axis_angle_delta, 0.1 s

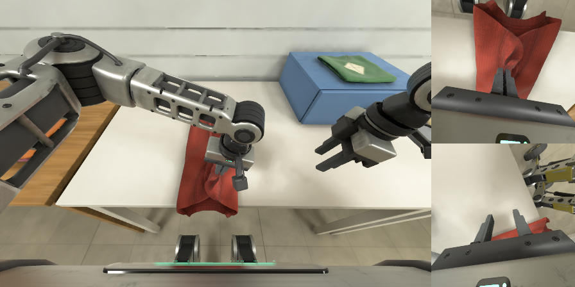R 310 -267 911, 7 19 -98, -93 36 0, 42. L 318 -13 833, 6 20 -98, 14 97 21, 4. Base. Head 0 52. Camera 116 0 1216, 62 0 -78, 0 -100 0

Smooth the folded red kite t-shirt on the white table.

right position: 0.0 0.0 0.0
left position: 0.0 -0.7 -0.5; rotation: -0.99 0.14 -0.01 1.8; gripper: 0.1
base: 0.0 0.0 0.0
